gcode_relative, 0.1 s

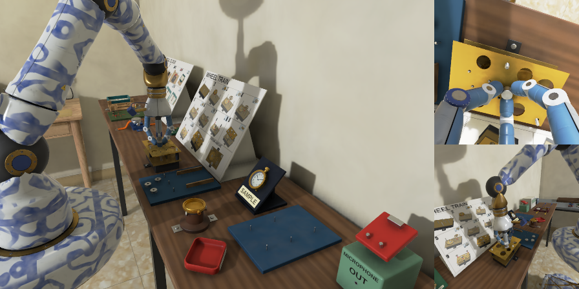R 400 297 939, -4 -4 -100, 24 97 -5, 12, tips 0 -14 147, 13 8 147, -12 7 146. Base. Camera 189 -604 1303, 39 84 -38, 90 -43 -1

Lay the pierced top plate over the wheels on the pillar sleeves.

G91 G1 X0.0 Y0.0 Z0.0 A0.0 B0.0 C0.0 S24.4
M100 (thumb) 0.0 -4.4 -0.5
M100 (index) 3.8 2.2 -0.1
M100 (middle) -4.7 2.7 -0.1
